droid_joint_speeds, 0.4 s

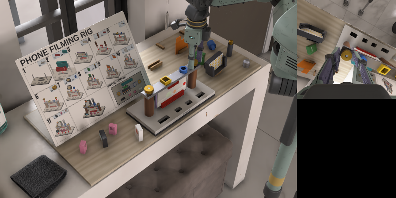R joints 55 103 -66 130 -64 99 53, 544 76 151, -1 0 -100, -45 89 0, 38. Torso joints 611. Base. Camera -235 953 1039, 56 -48 -68, -65 -76 0

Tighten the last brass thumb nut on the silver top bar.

[0.00, 0.01, 0.00, 0.01, -0.01, 0.00, -2.21, 0.68, 0.000, 0.000, 0.000, 0.000]
